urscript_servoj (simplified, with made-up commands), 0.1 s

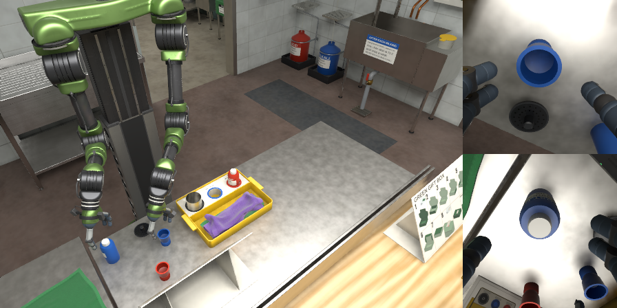R joints 18 -11 119 -19 -72 -152, 422 -366 169, 0 0 -100, -70 71 0, 92, tips 0 -55 145, 12 54 147, -12 54 147. L joints -40 16 77 16 -56 155, 489 -152 108, 0 0 -100, 49 -87 0, 77, tips 0 48 145, 12 -47 146, -12 -47 147. Torso joints 816. Base. Camera 1345 -388 1216, -62 44 -65, 60 80 -3
right: servoj([0.3073, -0.1855, 2.0737, -0.3255, -1.2641, -2.6577])
right: rq_move(69)
right: set_thumb([0.000, -0.055, 0.145])
right: set_index([0.012, 0.054, 0.147])
right: set_middle([-0.012, 0.054, 0.147])
left: servoj([-0.6930, 0.2831, 1.3488, 0.2785, -0.9844, 2.7056])
left: rq_move(98)
left: set_thumb([0.000, 0.048, 0.145])
left: set_index([0.012, -0.047, 0.146])
left: set_middle([-0.012, -0.047, 0.147])
set_torso([0.816])
set_base([0.000, 0.000, 0.0000])

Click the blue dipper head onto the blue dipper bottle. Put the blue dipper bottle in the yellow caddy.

right: servoj([0.3087, -0.1883, 2.0077, -0.3248, -1.1983, -2.6329])
right: rq_move(67)
right: set_thumb([0.000, -0.056, 0.146])
left: servoj([-0.6890, 0.2888, 1.2982, 0.2901, -0.9426, 2.6857])
left: rq_move(97)
set_base([0.000, 0.000, -0.0003])
